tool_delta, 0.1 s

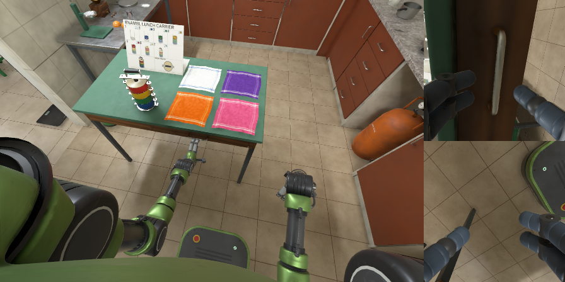R 331 791 238, -1 100 0, -67 0 -74, 50, tips 0 -34 146, 12 33 146, -12 33 147. L -93 902 541, 20 21 96, -5 98 -20, 39, tips 0 28 146, 12 -27 147, -12 -28 147. Base. Camera 1653, 0 85 53, 100 0 0

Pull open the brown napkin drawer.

R500500500500500500501t500500500i500500500m500500499 L500501503500500500498t500499500i500500500m500502500 B500500500
